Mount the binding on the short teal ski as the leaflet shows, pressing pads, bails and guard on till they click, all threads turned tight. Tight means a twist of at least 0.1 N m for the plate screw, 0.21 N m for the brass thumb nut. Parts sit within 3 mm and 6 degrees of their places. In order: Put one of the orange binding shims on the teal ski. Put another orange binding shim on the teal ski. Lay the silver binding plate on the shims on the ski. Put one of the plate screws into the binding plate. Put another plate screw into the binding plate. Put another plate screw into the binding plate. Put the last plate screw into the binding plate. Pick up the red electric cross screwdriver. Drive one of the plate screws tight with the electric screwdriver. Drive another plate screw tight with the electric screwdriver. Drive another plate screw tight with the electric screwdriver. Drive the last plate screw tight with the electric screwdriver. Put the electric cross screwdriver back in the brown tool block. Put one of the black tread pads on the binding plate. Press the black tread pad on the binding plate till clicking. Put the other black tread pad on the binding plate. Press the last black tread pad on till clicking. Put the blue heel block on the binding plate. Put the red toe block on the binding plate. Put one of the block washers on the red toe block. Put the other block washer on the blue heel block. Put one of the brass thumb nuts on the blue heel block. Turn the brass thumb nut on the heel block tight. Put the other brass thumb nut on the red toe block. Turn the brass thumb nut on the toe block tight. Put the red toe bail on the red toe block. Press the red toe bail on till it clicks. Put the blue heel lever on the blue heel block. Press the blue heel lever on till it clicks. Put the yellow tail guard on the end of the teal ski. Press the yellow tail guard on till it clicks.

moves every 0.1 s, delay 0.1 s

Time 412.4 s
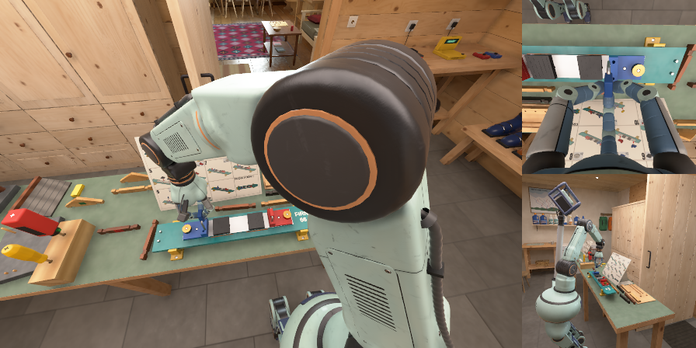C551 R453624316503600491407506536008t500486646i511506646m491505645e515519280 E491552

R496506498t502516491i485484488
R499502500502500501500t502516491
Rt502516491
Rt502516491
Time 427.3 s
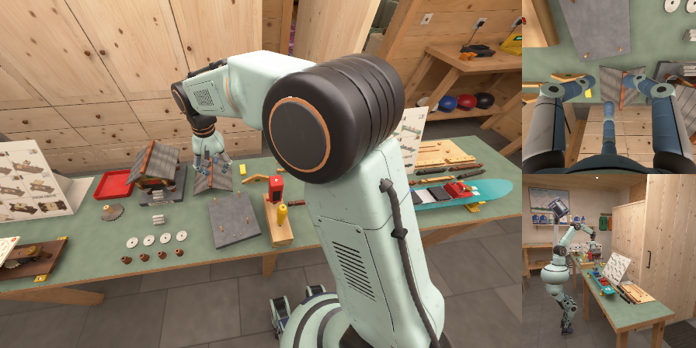C551 R462613353500600499407500537047t500469647i527515647m473516647e518525291 E491552

B500509500
B500508500
B500506500
hold
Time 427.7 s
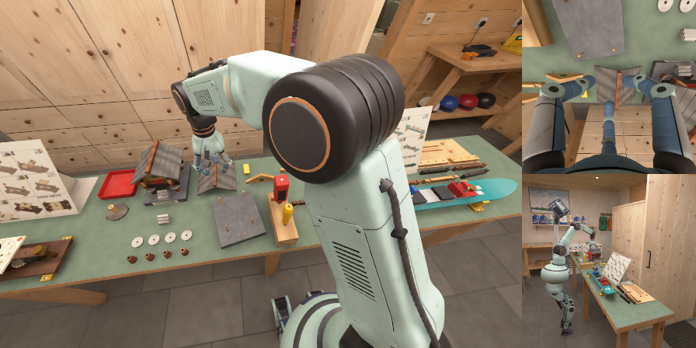C551 R462613353500600499407500537047t500469647i527515647m473516647e517525291 E491552

B500501500
hold
hold
hold
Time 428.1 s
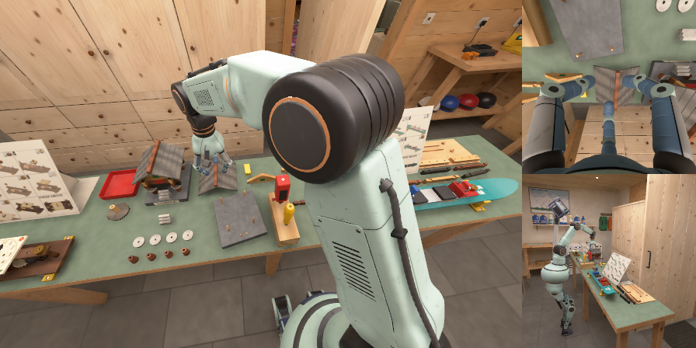C551 R461613352500600499407500537047t500469647i527515647m473516647e517525291 E491552

R501501502
R502504505
R506511512
R510519521
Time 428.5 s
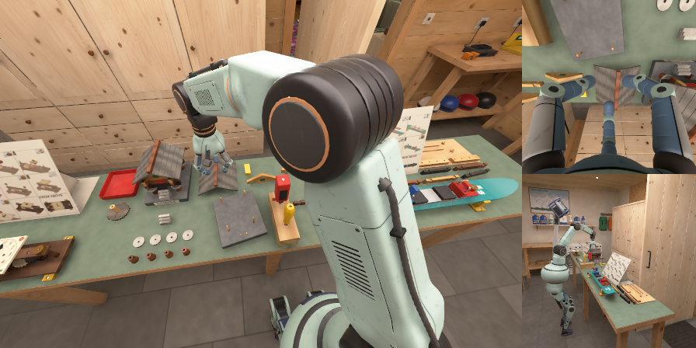C551 R462614353500600499407500537047t500469647i527515647m473516647e517525292 E491552

R514526530
R516531536500499500500
R518533538
R519534539501499500500
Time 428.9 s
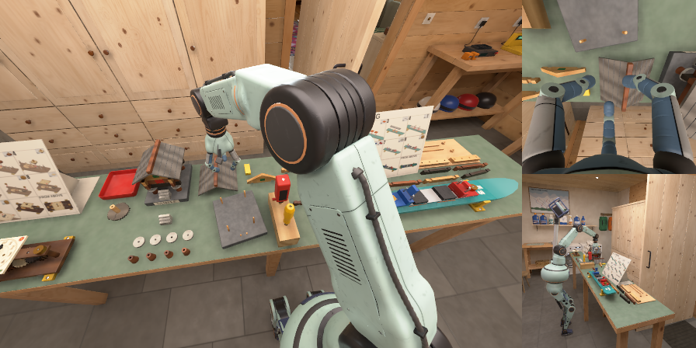C551 R467625365500600499407500536047t500469647i527515647m473516647e517532300 E491552

R519534540
R518534539
R516533534
R513531529
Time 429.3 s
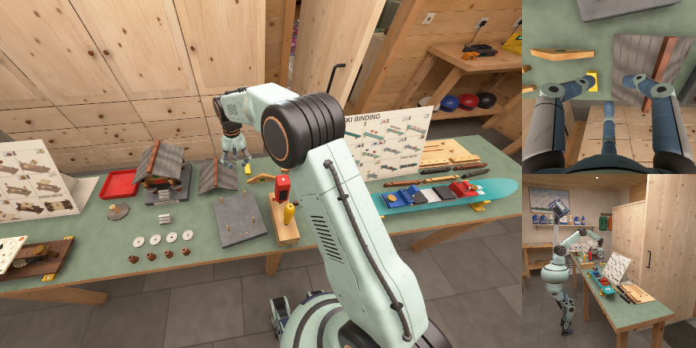C551 R476639382500600499406500535047t500469647i527515647m473516647e517546313 E491552

R509525519501499500500
R505518510
R502511504
R500507501
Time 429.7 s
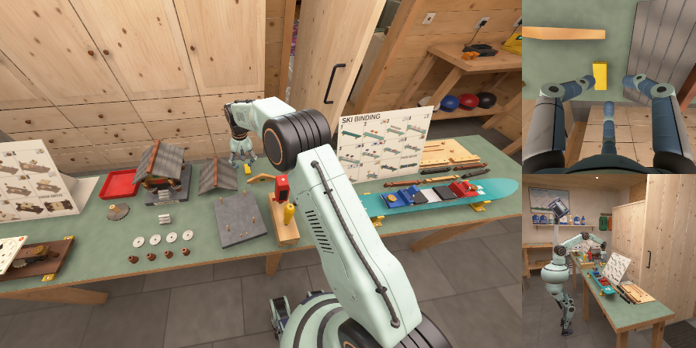C551 R480650391500600499406500535047t500469647i527515647m473516647e517556319 E491552

R500503500
hold
R500500500
hold
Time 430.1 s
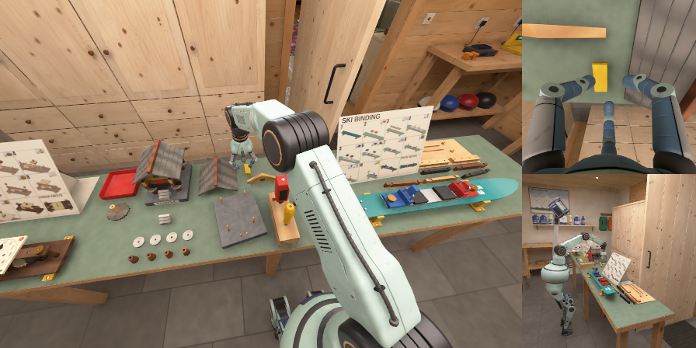C551 R480652392500600500406500535047t500469647i527515647m473516647e517557320 E491552

hold
R501501501
R502503502
R506506506500501499500
R508509509
R507513508500501500500
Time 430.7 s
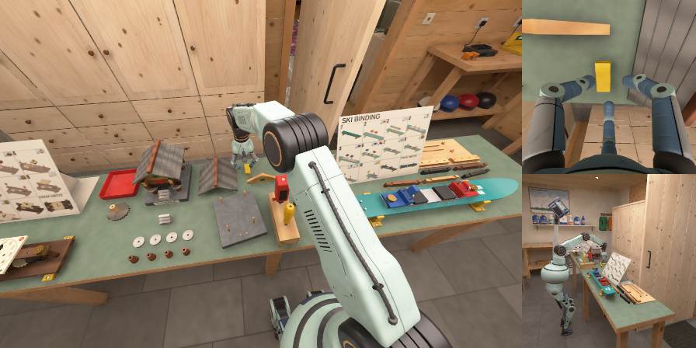C551 R482654393500600500406500535047t500469647i527515647m473516647e517559321 E491552

R505515505
R502515502
R501514500
R500510500
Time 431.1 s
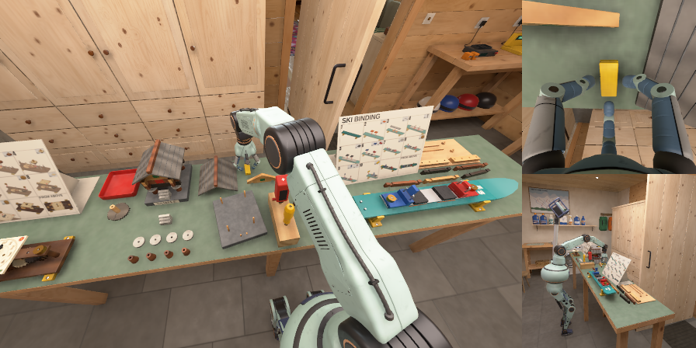C551 R483661395500600500407500536047t500469647i527515647m473516647e518563323 E491552

R500506500
hold
hold
Rt500506500i496497500m504497500
hold
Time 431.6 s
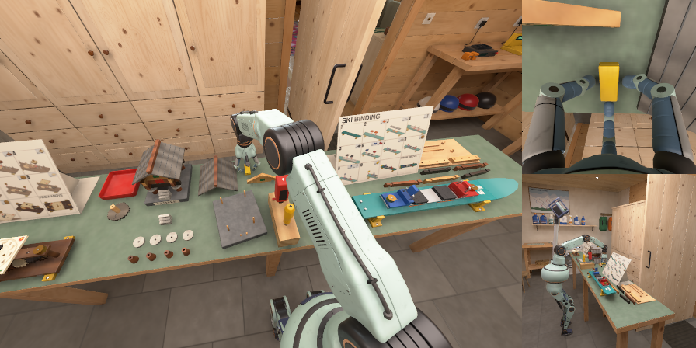C551 R483663395500600500407500536047t500469647i527515647m473516647e518564324 E491552

Rt500506500i496497500m504497500
Rt500506500i495498500m505498500
Rt500506500i495498500m505498500
Rt500506500i495498500m505498500
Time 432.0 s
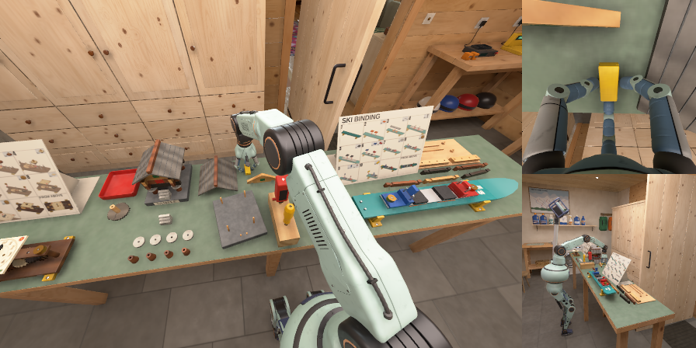C551 R483663395500600500407500536035t500476647i523513647m477513647e518564323 E491552

Rt500501500i499500500m502499500
Rt500506497i492495496m508495496
Rt500512494i484491492m515491492
Rt500517491i479487488m520488488
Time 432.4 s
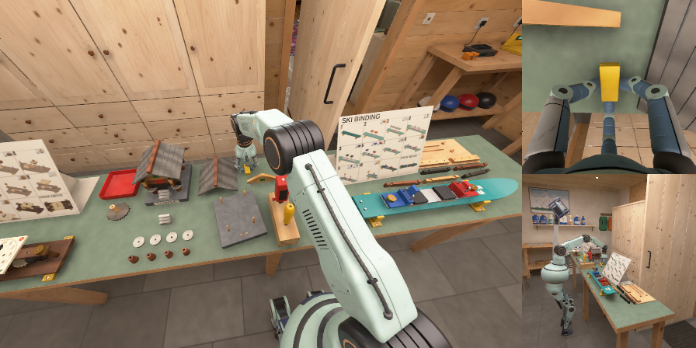C551 R483663395500600500407500536029t500479647i520512646m480512646e518564323 E491552

Rt500514493i483490491m516490491
Rt500511495i487491493m512493494
Rt500510496m512493495
hold
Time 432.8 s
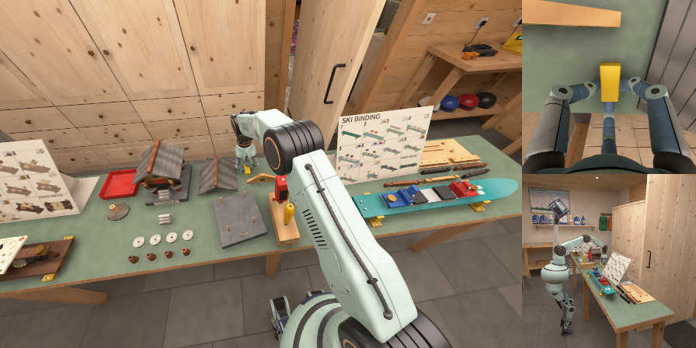C551 R483663395500600500407500536026t500480646i519512646m482511645e518565323 E491552

hold
R500498500
R500495500
R500486500
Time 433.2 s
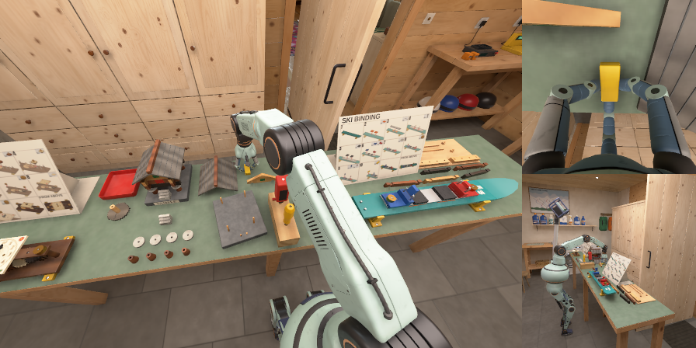C551 R483662395500600500407500536027t500480646i519512646m481511646e518564323 E491552

R500476500
R503468499
R508466497
R519471493
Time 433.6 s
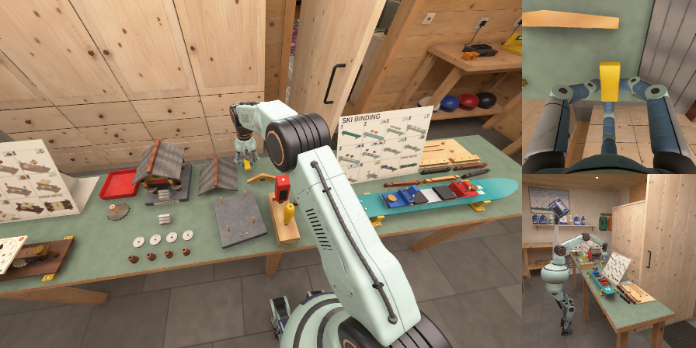C551 R484651395500600500407500536027t500480646i519512646m481511646e519559322 E491552

R531479489
R541487486
R546493485t500512495i486490493m513493494
R549496484499501499500t500511495i487490493
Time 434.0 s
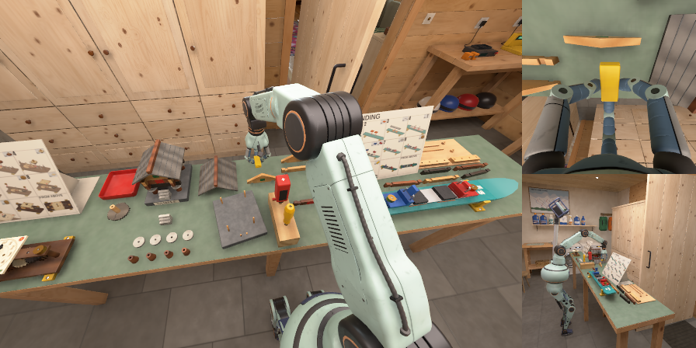C551 R499643390500600500407500536027t500480646i519512646m481511646e526546317 E491552

R550498483t500513494i485489492m514492493
R549499483t500514494i483488491m516491492
R548500483499500500500t500516492i481487489m518490490
R549500483
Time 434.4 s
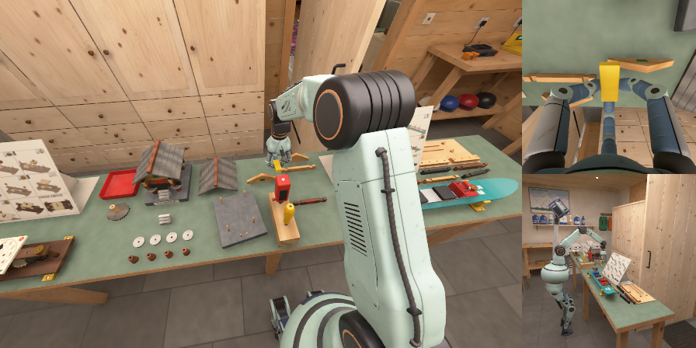C551 R520643383500600500407500537026t500480646i519511646m482511646e536535311 E491552

R549500483t500513494i484489491m514492493
R549499482499500499500t500511495i487490493m511494495
R548499482i486490493m512493495
R547500480i487490493m511494495
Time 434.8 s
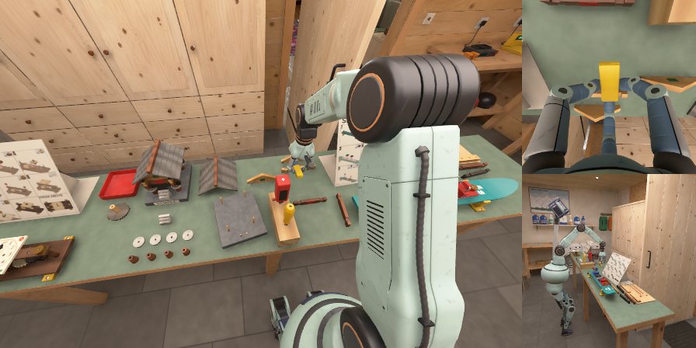C551 R541643375500600499407501537026t500480646i520511646m482511646e546529307 E491552

R546500477
R544499474499501499500t500512495i486490493m512493494
R543499472i485489492m513492494
R542500471t500513494i484489491m514491493
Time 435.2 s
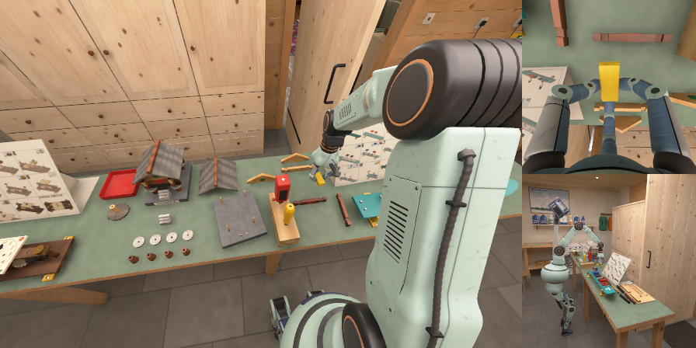C551 R561642365501600498407501537027t500480646i520511646m482511646e554524301 E491552

R542500471t500515493i482488490m516490491
R543500470t500516493i481487489m517490491
R542500470t500513494i484489491m514492493
R539499473499500499500t500515493i482488490m516491492
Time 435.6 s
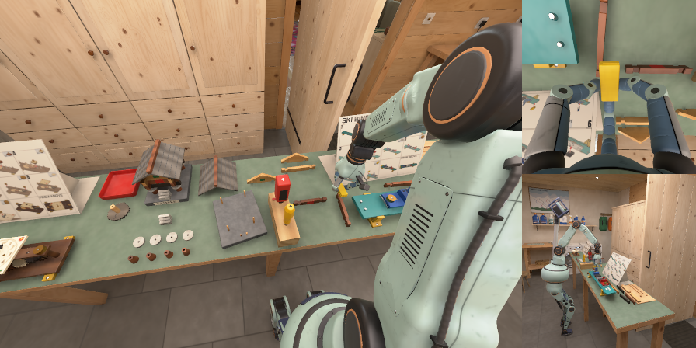C551 R580643352501600499407501537026t500480646i520511646m482511646e561519294 E491552

R535500475t500513494i484489491m514492493
R526500482t500515493i482488490m515491492
R516500490t500513494i484489491m513492493
R507500495t500512495i486490493m511493495
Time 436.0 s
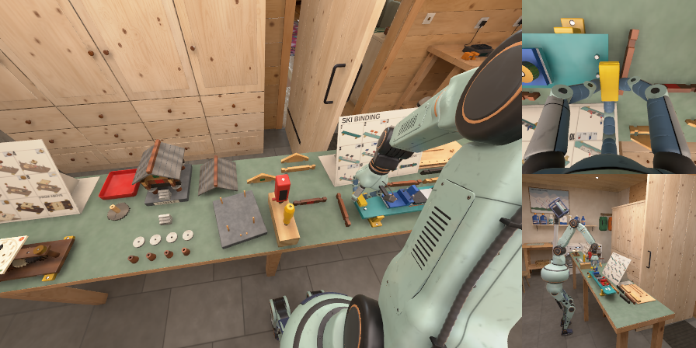C551 R593642343501600498407502537026t500480646i520511646m482511646e566517290 E491552

Rt500511495m510493495
R500500500499500500500
hold
hold
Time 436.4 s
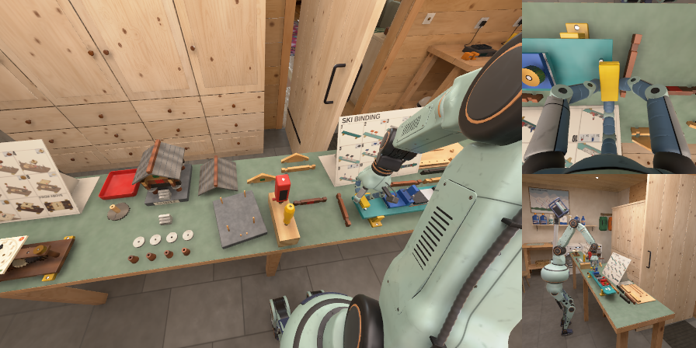C551 R594643342501600497407502537027t500480646i520511646m482510646e567517290 E491552

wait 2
R501501500
R503503499500501500500
R506506498500502499500
R509509497500502499500
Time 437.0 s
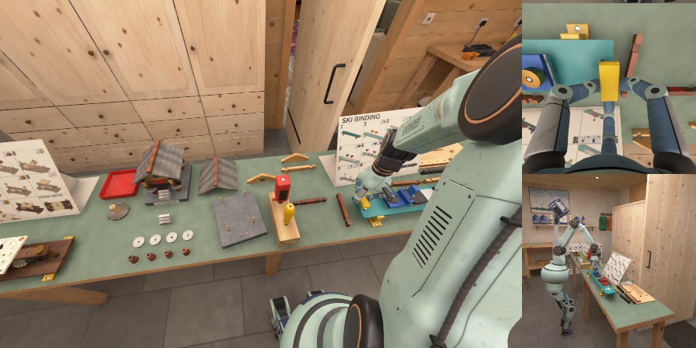C551 R595643342501600497408502538027t500480646i520511646m482510646e567517290 E491552

R508509497500502499500
R505507498
R502503499
hold
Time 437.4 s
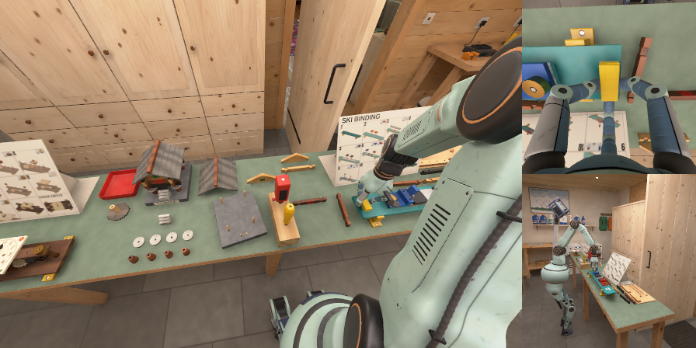C551 R598647341502600497409503540027t500480646i520511646m482510646e569519292 E491552

hold
R500500500
R500501500
R500502500
R500503500
R500503500
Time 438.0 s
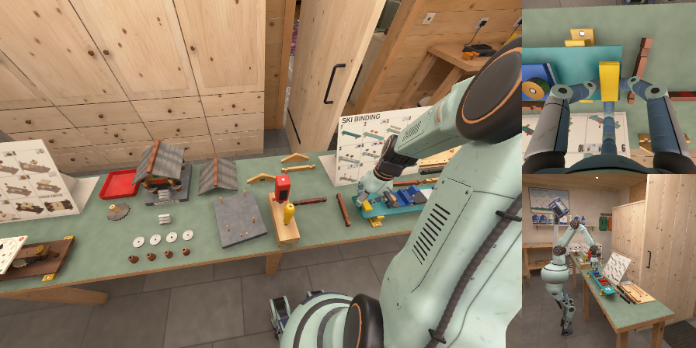C551 R598647341503600497409504540027t500480646i520511646m482510646e569519292 E491552

R500504500
R500505500
R500505500
hold
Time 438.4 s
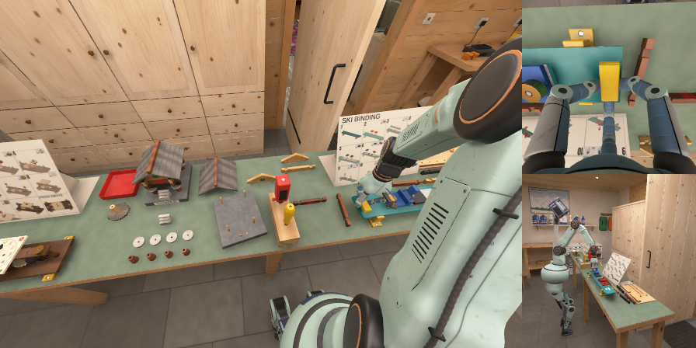C551 R598649341503600497409504540027t500480646i520511646m482510646e570520293 E491552

Rt501512495i485489492
Rt501514494i484488491m513492494
Rt501516493i482487490m515491492
Rt501516492i481487489m516490491
Rt500508496i490493495m509495496
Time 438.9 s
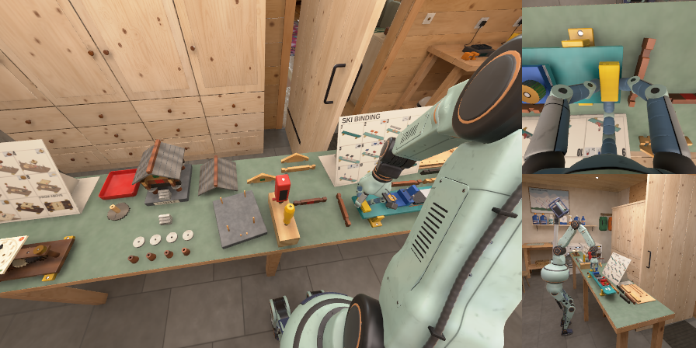C551 R598649341503600497409504540026t500480646i519511646m482510646e570520293 E491552

Rt500499500i500500501m500500501
Rt500498500i502501500m498501500
Rt500496500i504502500m496502500
R500501500t500494500i505503500m495503500
Rt500494500i505503500m493504501
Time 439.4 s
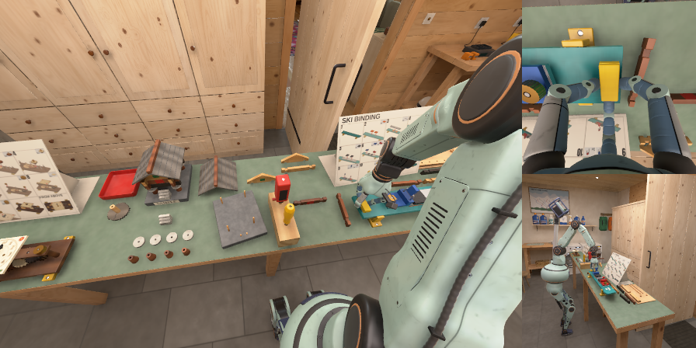C551 R598649341503600497409504540031t500477646i521512646m481511645e570520293 E491552

Ri505503500m493504501
Rt500499500i500501500m493504502
Ri499500500
Rm495503502
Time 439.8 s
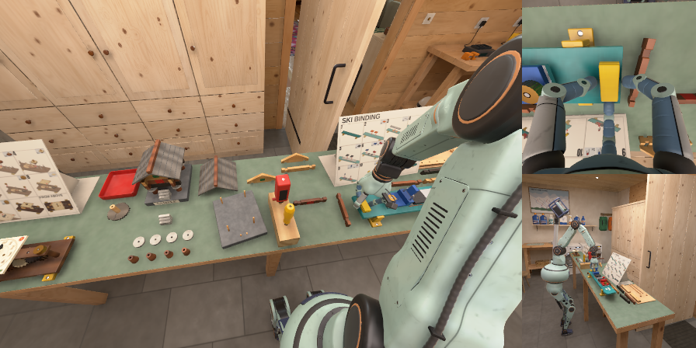C551 R598649341503600497409503540042t500471646i526515646m476514645e570520293 E491552

hold
Rm495503502
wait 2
R500497500
R500493500
R501488497m500500501
R501486493501500500500m503498499
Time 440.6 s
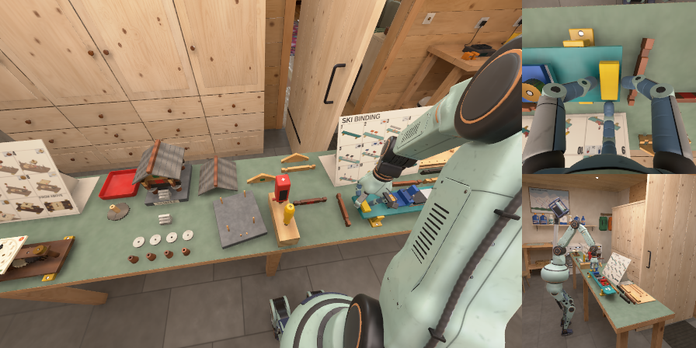C551 R598648341502600497409503540044t500472646i525515646m471517648e569519292 E491552

R501490485502500501500m504498499
R502497479502500502500
R502502480
R502504485501500501500
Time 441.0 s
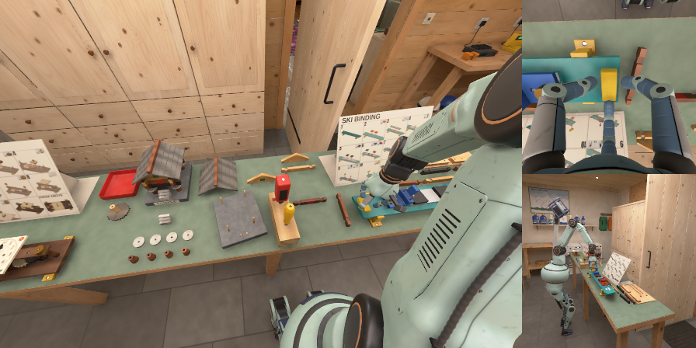C551 R599644335501600500408501540042t500472646i525515646m474515647e568516287 E491552

R501506492
R500508498
R500510499m501499500
R500513499
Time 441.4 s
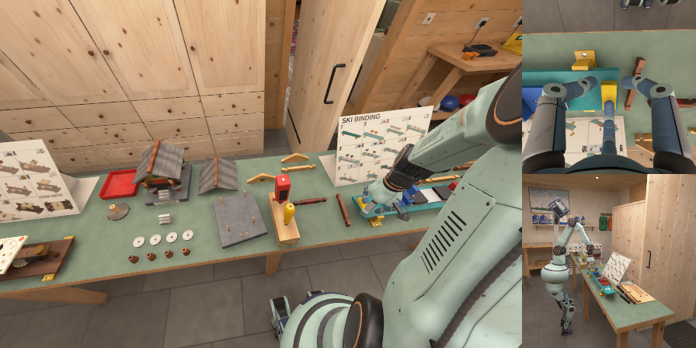C551 R599645331500600501408500540042t500472646i525515646m475515646e569515285 E491552

R500515498m500499502
R500517497m499499503
R500517496m499499505
R500517496m498499507
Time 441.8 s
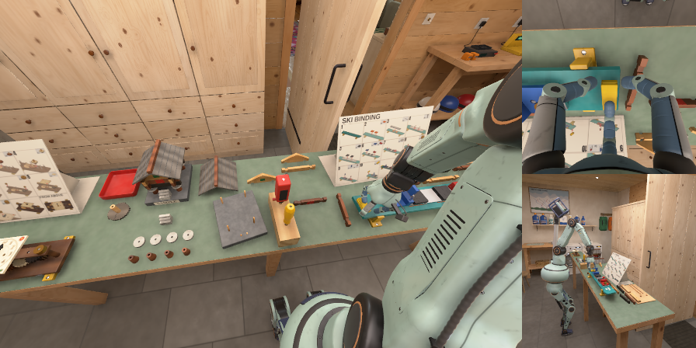C551 R600647332501600504408499540040t500472646i525515646m477515642e570515286 E491552

Rm497499508
Rm496499509
Rm495499510
Rm494500510
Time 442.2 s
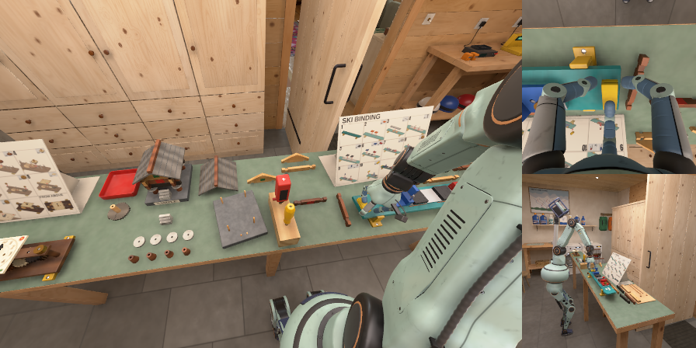C551 R600647333501600505408499540040t500472646i525515646m478514641e570515286 E491552

Rm492500510
R499517494
R499515494m492499509
R500510495
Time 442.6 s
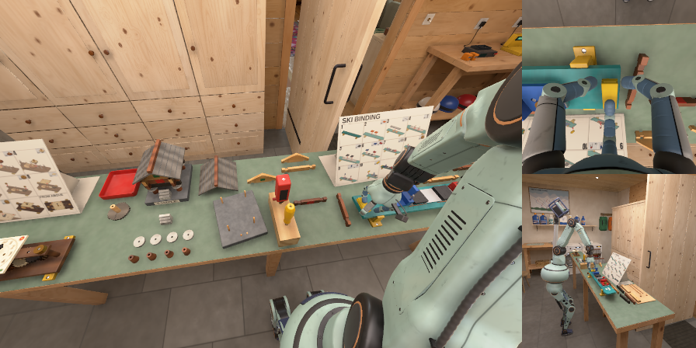C551 R600646333501600506408498540039t500472646i525515646m479514644e569515286 E491552

R500503495t500493500i505503500m486503507
R501492497t500488500i510505500m479507504
R503479500m478508502
R510467503m491506498
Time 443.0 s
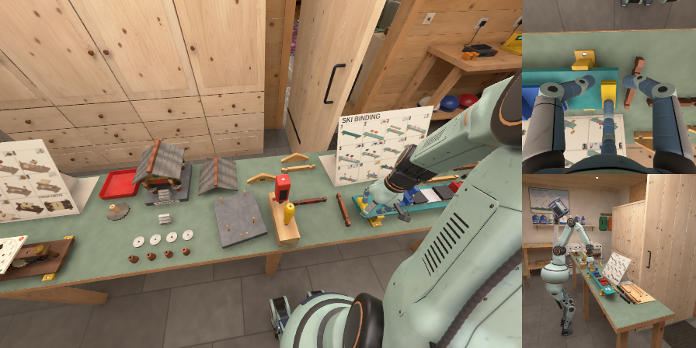C551 R599644331500600503408499540053t500466647i529517646m468516651e568514283 E491552

R516463503m503502496
R523463505m507499496
R528463507m505499497
R530464508
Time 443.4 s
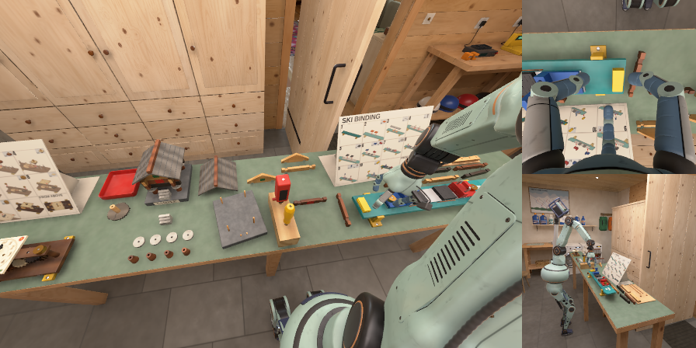C551 R606629332500600501408500540066t500460646i535520646m463520648e566511277 E491552

R531465507
R529467507
R527470506
R520478505
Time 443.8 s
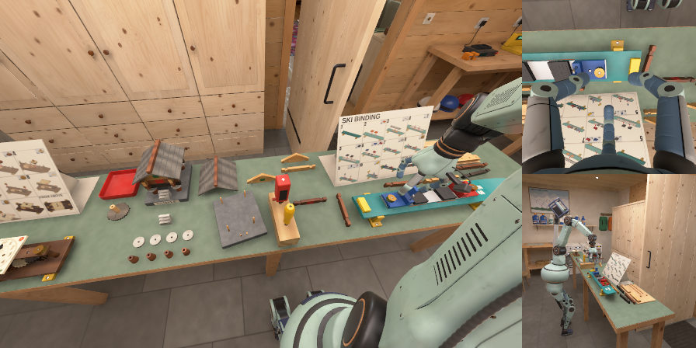C551 R619613335500600501408500540065t500460646i535520646m465520646e568511276 E491552

R514484504
R509490502
R505495501
hold
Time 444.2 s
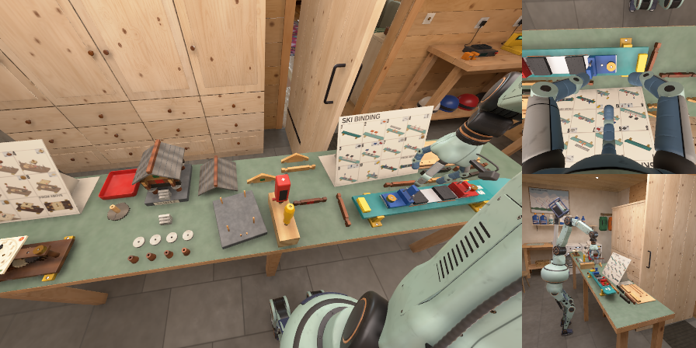C551 R625605337500600501408500540065t500460646i535520646m465520646e571511276 E491552

R501500500
hold
R500500500
hold
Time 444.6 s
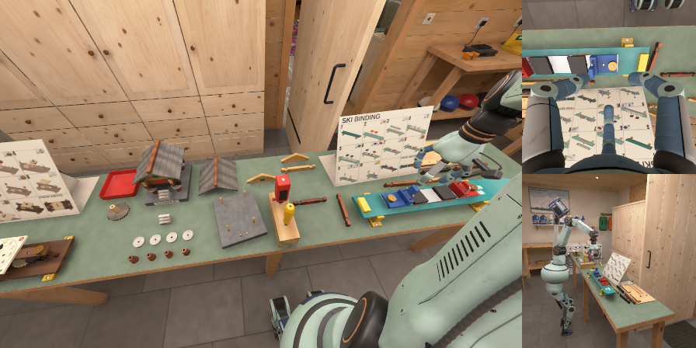C551 R626605337500600501408500540065t500460646i535520646m465520646e571511277 E491552

hold
hold
hold
hold
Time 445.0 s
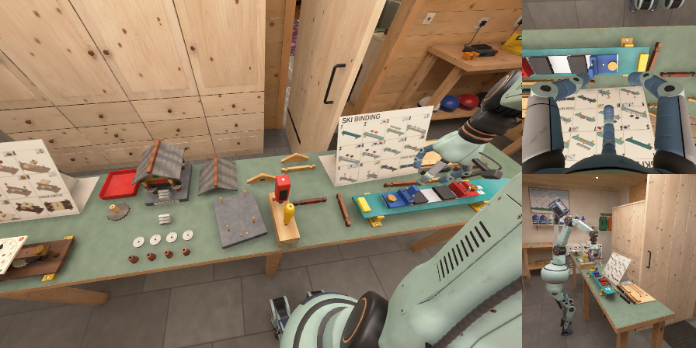C551 R626605337500600501408500540065t500460646i535520646m465520646e571511277 E491552

done
